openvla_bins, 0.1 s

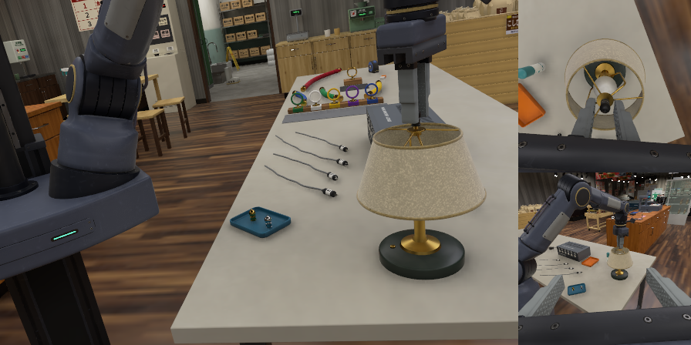R -380 -127 398, 90 -12 42, 44 18 -88, 110. L 215 -84 599, 15 93 33, -66 34 -67, 24. Camera 1141, -15 -93 -33

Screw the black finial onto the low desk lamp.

128 128 128 128 128 128 255 128 128 128 128 128 128 1
